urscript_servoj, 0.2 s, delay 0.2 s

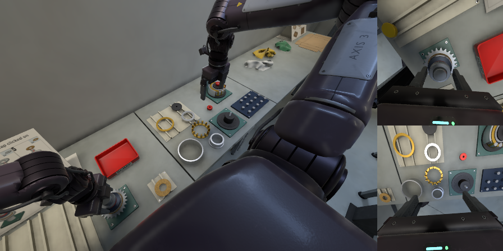R joints -12 125 2 104 -69 30 114, 416 -463 281, 0 0 -100, 0 -100 0, 110. L joints 113 25 -130 121 -54 3 -122, 374 107 116, 0 0 -100, 86 -52 0, 62. Torso joints 830. Base. Camera 112 -52 674, 46 -41 -79, -66 -75 0
servoj([-0.2079, 2.1835, 0.0279, 1.8066, -1.2009, 0.5287, 1.9829]) # right
rq_move(0) # right
servoj([1.9703, 0.4391, -2.2750, 2.1058, -0.9470, 0.0590, -2.1283]) # left
rq_move(112) # left
set_torso([0.830])
set_base([0.000, 0.000, 0.0000])

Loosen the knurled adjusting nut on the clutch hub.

servoj([1.9692, 0.4398, -2.2714, 2.1047, -0.9495, 0.0612, -2.4429]) # left
rq_move(197) # left
set_base([0.000, 0.000, 0.0001])
